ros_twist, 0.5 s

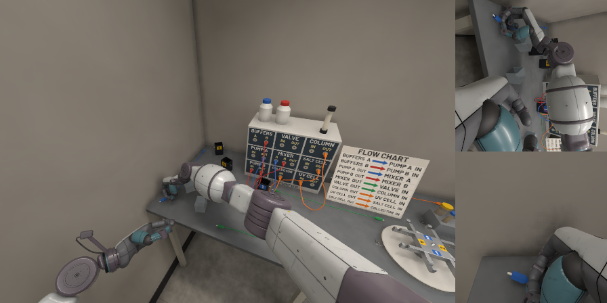R 771 282 798, -31 28 -91, 72 69 -3, 0, tips 26 48 132, 28 63 134, 9 55 88. L 477 156 1003, 12 -97 19, -78 2 62, 7, tips 24 -39 134, 27 -78 135, 8 -54 93. Base. Camera 151 -6 1536, 82 -6 -58, -7 -100 0

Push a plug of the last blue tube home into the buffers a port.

right_twist: {linear: {x: 0.002, y: 0.001, z: 0.083}, angular: {x: 0.00, y: -0.01, z: 0.00}}
right_gripper: {position: 0.000}
right_thumb: {thumb_x: -0.003, thumb_y: -0.009, thumb_z: 0.008}
right_index: {index_x: -0.001, index_y: 0.008, index_z: 0.009}
right_middle: {middle_x: 0.000, middle_y: 0.000, middle_z: -0.012}
left_twist: {linear: {x: 0.000, y: 0.000, z: 0.000}, angular: {x: 0.00, y: 0.00, z: 0.00}}
left_gripper: {position: 0.007}
left_thumb: {thumb_x: 0.000, thumb_y: 0.000, thumb_z: 0.000}
left_index: {index_x: 0.000, index_y: 0.000, index_z: 0.000}
left_middle: {middle_x: 0.000, middle_y: 0.000, middle_z: 0.000}
cmd_vel: {linear: {x: 0.000, y: 0.000}, angular: {z: 0.000}}
